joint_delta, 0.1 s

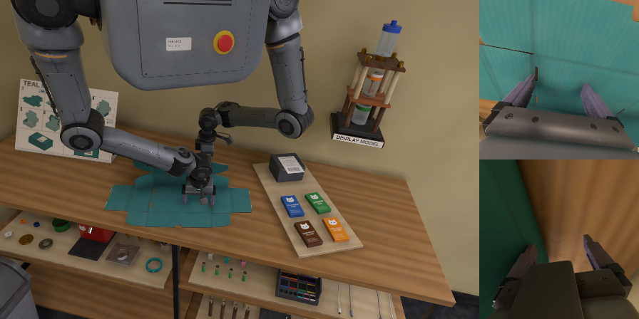R joints -16 20 -19 98 -43 -72 -1, 261 -191 77, 0 0 -100, 92 -39 0, 93. L joints 14 2 -104 71 2 -63 79, 131 -109 18, 23 -10 -97, 39 92 0, 89. Torso joints 681. Base. Camera -684 240 836, 70 -43 -57, -46 -88 10

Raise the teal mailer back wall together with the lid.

R492532436500564526506501 L500500494491505508502501 T499 B500500500
